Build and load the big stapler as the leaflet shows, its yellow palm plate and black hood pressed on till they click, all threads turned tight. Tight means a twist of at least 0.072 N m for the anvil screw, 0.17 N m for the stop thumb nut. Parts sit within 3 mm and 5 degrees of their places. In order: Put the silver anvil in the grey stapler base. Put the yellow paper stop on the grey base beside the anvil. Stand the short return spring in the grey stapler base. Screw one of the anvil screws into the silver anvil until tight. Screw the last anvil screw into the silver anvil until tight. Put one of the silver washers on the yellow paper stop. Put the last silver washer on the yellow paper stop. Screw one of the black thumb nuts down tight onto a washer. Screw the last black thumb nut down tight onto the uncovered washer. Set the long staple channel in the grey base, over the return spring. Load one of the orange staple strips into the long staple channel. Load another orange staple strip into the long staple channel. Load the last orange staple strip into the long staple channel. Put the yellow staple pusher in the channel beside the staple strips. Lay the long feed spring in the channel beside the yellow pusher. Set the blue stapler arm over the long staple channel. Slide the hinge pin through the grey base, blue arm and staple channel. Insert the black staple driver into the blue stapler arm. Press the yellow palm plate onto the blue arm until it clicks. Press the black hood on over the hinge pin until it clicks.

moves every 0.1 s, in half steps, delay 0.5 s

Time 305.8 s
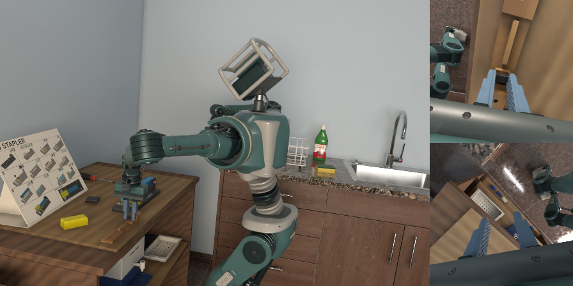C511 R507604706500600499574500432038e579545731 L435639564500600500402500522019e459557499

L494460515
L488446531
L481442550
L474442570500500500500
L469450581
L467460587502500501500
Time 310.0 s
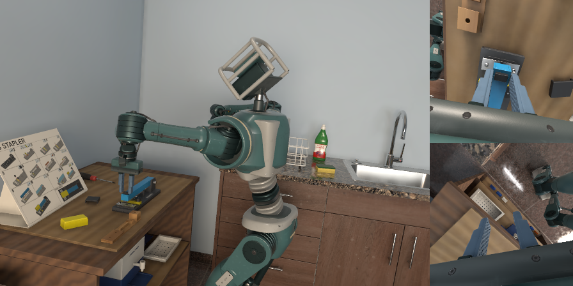C511 R507604706500600499574500432038e579545731 L423624594499600501402499522027e443548524

L428522416500536500506
L429522414500538503500e515508476
L432524416499536502500
L438526426499532502500
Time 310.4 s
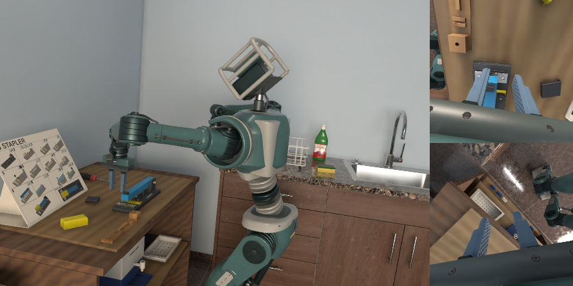C511 R507604706500600499574500432038e579545731 L415620584499600501407499537041e445548518

L448530438499528502500
L465526460499518502500
L482518480500510500503
L492510494
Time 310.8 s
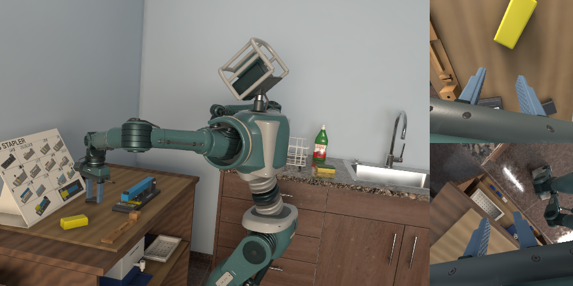C511 R507604706500600499574500432038e579545731 L400625564499600501420499560048e449552511

hold
hold
hold
hold
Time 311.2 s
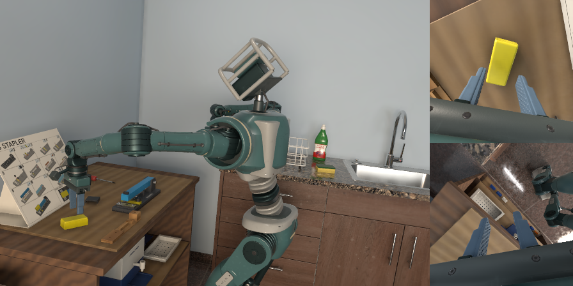C511 R507604706500600499574500432038e579545731 L390631553500600500432500573048e449555510

hold
L500506497
L501512496
L501522496
L501528496502500501500
L500528497
L500524497
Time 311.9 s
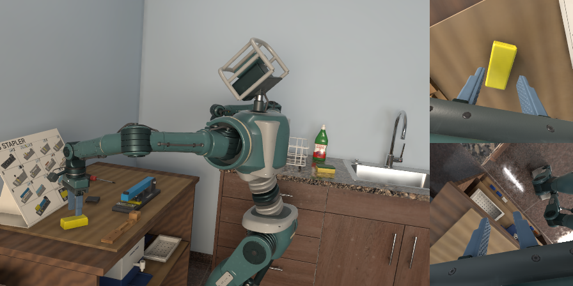C511 R507604706500600499574500432038e579545731 L390632552500600500432500574051e449555511

L500520500
L500512500
L500506500
hold
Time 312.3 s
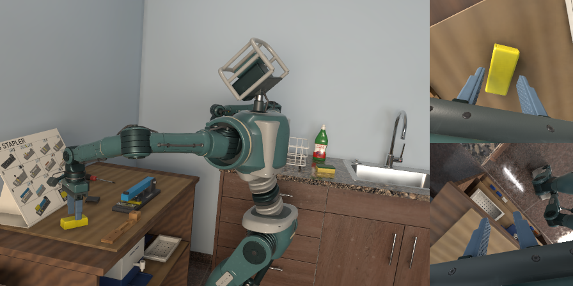C511 R507604706500600499574500432038e579545731 L390636551499600501432499574051e449557511

hold
L500500500500500500460
L500500500500500500460
L500500500500500500460
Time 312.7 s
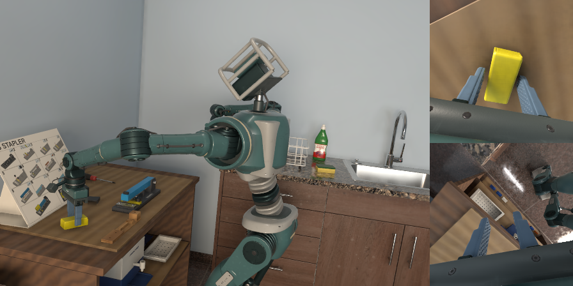C511 R507604706500600499574500432038e579545731 L390640551499600501433499574051e448558511

L500500500500500500461
hold
hold
L505488506500498500500
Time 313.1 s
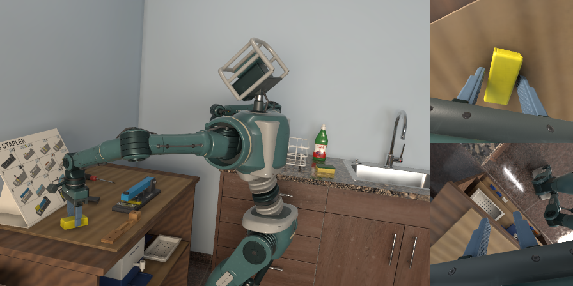C511 R507604706500600499574500432038e579545731 L390640551499600501432499574048e448558512

L511474515500494500500
L526458536500488500500
L542446558498480499500
L557440575498472499500e498470506
L563440583498470499500e493470513
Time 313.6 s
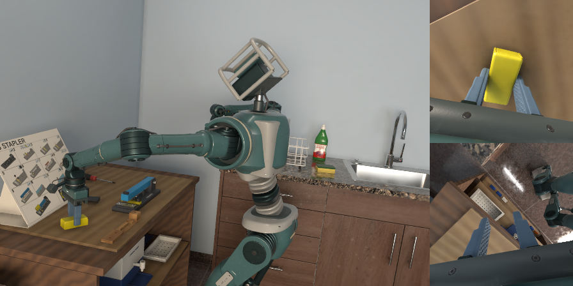C511 R507604706500600499574500432038e579545731 L390640551499600501433499574038e448558512

L566440587500468497500e490472520
L566446587501466498500e486472529
L569456592501466498500
L569468592500466500500
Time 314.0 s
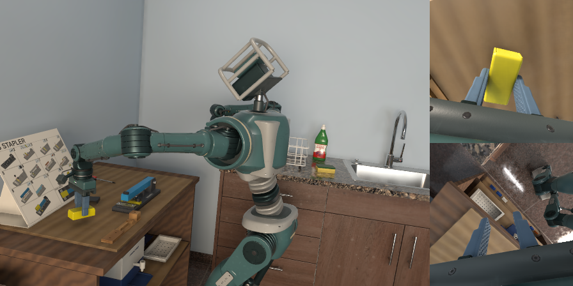C511 R507604706500600499574500432038e579545731 L395632559499600501426499567038e449555510

L562492584498470499500
L552512572501474498500
L535520547501482498500
L518518523501490498500
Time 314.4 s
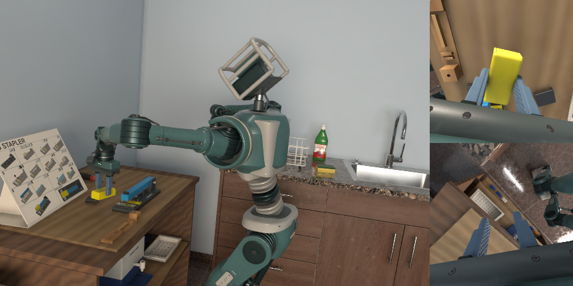C511 R507604706500600499574500432038e579545731 L409619578499600500412499547038e447549515

L507512507
hold
L500500500
hold
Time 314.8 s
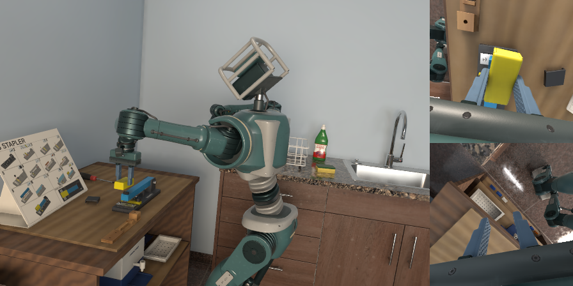C511 R507604706500600499574500432038e579545731 L422617596499600500403499526038e442546526

L500502500
L500506500
L500512500e499498504
L499516502
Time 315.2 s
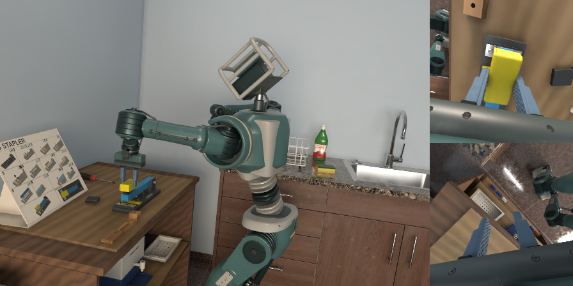C511 R507604706500600499574500432038e579545731 L425619600500600501402500522038e441546528

L499516502500498500500
L500514500
L500510500
hold
hold
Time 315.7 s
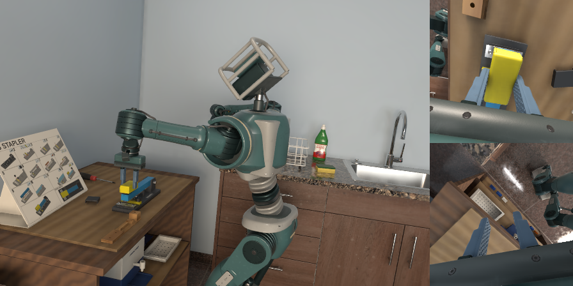C511 R507604706500600499574500432038e579545731 L425621600500600500402500522038e441546529

hold
L500502500
L500504500
L500508503
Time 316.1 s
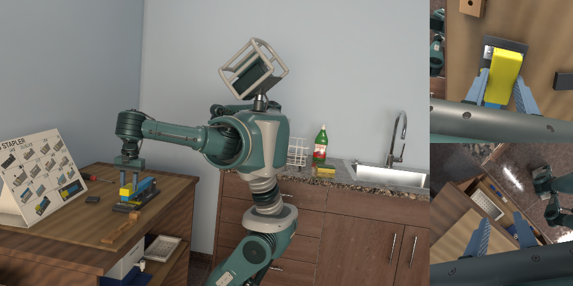C511 R507604706500600499574500432038e579545731 L425624600500600500402500521038e441547529

L500510503
L500512500
L500518500
L502520501
L500522500
L500522500
